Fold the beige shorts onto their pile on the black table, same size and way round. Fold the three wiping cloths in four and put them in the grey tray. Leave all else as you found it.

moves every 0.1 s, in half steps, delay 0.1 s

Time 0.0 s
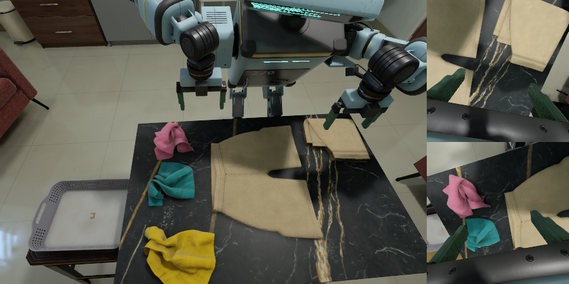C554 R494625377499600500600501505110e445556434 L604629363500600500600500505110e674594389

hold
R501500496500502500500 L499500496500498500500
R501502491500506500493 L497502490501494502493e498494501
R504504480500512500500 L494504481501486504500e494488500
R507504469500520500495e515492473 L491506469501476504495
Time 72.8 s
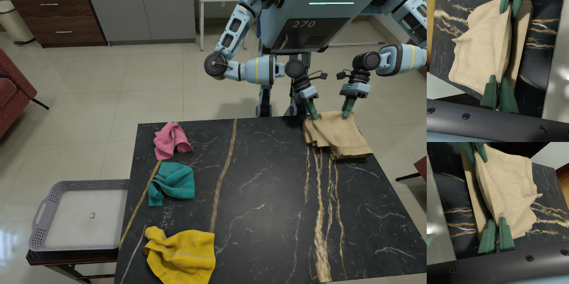C554 R608666404547565440499433426007e509644456 L636665406473573437502566575007e727618451

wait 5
L500500500500500500504
hold
R500500500502500499503 L500500500500500500510
Re498494492
R500500500500502500509e494486487
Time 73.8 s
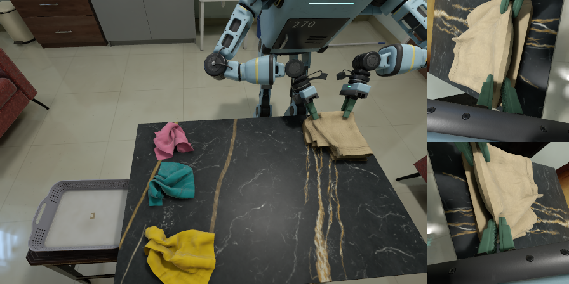C554 R608666404547566441498434425010e508643455 L636665406473573437502566575018e727618451

R498500501e495486489
R498500501500500500507 L501498502500500500507
hold
R501498502 L499498504
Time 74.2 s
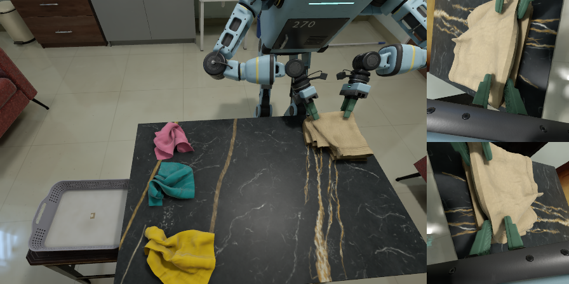C554 R608667404547566441498434425025e507641454 L636665406473573437502566575025e727618451

R501498510502500501500 L499498511502500499500
R499496519504500501504 L499496519504500501504e501494498
R499492530506500500500 L498492528506500500500e501492498
R498490534506500500503 L498490534508500500503e501494498
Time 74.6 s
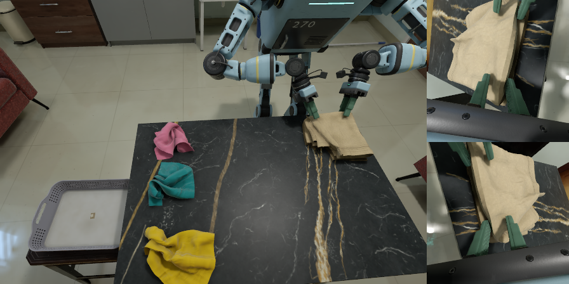C554 R608666407546567442498435424029e507641454 L636664409473574438502565576029e727617450

R500482540511500501500 L497480539511500501500e501490498
R497474545515500502500 L498472542513500502500e503484495
R496462537516500504500 L498464534517498501500
R494464523519502507503 L500464521520496498503
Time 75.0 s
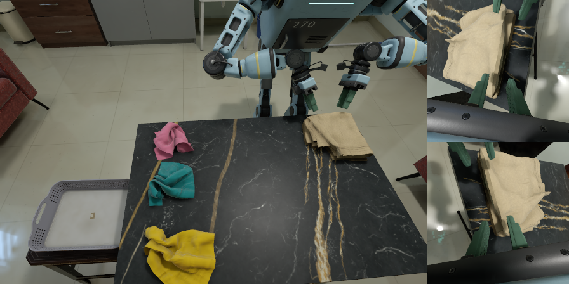C554 R607661416546572448499442418032e508640452 L635659418473579445501558582032e727614449

R488462510522502512500 L507462510522496496500
R480462504526502517500 L514462506525494494500
R468458499527502519500 L523462501527492494500
R459458496527502519500 L529460498527492494500
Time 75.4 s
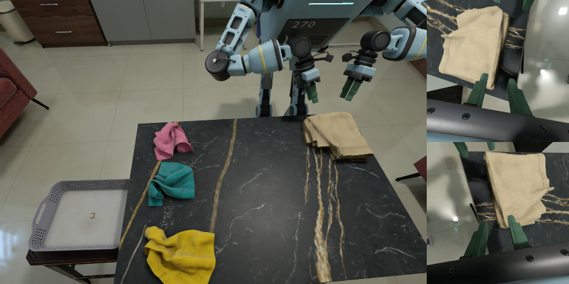C554 R604653418537584461502457410035e511633444 L637651420477588458500543590035e727606446

R448456488527502519500 L536458493527492494500
R440454483527502519503e487440472 L540458488527492494503
R434452476527502519500e471416473 L548456479525494494500
R434450468524502518500e464398478 L549456475525494494500
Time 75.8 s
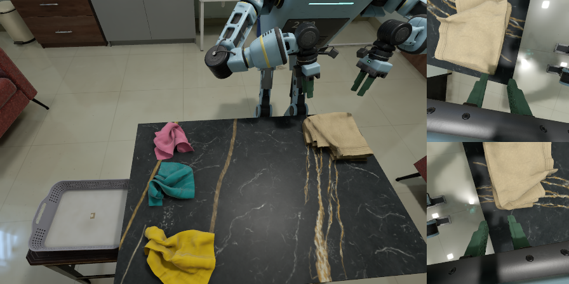C554 R592643415524594477505475403038e508620438 L645642418484596475496524597038e730598447

R445458469521502514500e471418486 L541464477522494496500
R461472476514502510500e483448493 L530476481513496496500
R478488488508502506500e491472497 L517488488506498498500
R493494496
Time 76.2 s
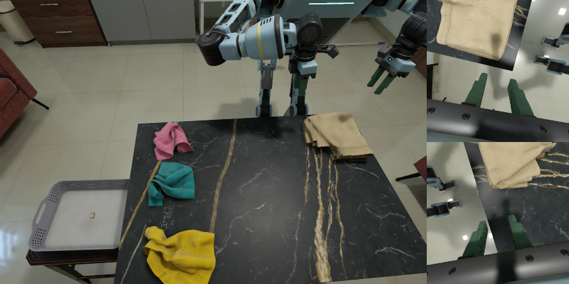C554 R581636409514598489505489401038e504607436 L653635413487598488493512599038e731594448

L500500500500500500500
hold
hold
hold
hold
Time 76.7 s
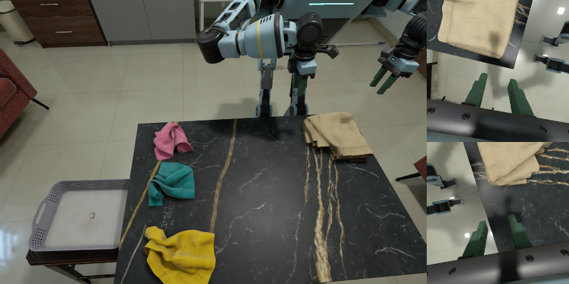C554 R581635408514599490505490401038e504607436 L653635413487598488493511599038e731594448

B501498500
B502494500
B503491500
B504488500
B506484500
